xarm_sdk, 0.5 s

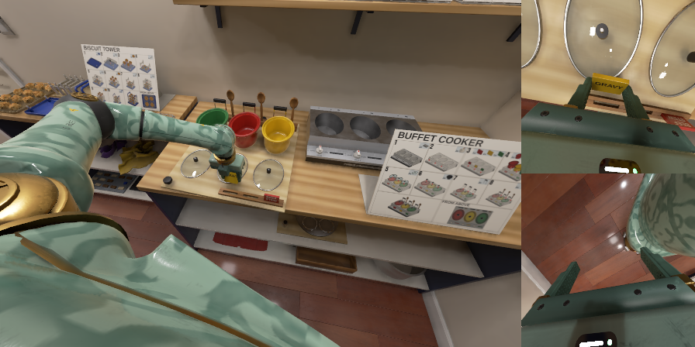R 84 -324 558, -26 0 -97, -1 100 0, 110. L 440 363 901, 12 5 -99, 29 -96 -1, 55. Base. Head 30 50. Camera 105 39 1461, 56 32 -77, 50 -87 0
right.set_servo_cartesian([83.6, -323.6, 557.7, 179.9, -14.8, -179.4])
right.set_gripper_position(850)
left.set_servo_cartesian([439.7, 362.5, 900.7, -179.3, -7.2, 16.6])
left.set_gripper_position(423)
base.move(0.0, 0.0, 0.0)
head.move(30.1, 50.0)

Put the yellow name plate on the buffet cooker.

right.set_servo_cartesian([83.7, -323.7, 557.6, 179.9, -14.8, -179.4])
left.set_servo_cartesian([444.6, 363.1, 904.3, -179.2, -28.5, 16.2])
left.set_gripper_position(347)
base.move(-0.1, 0.2, 0.0)
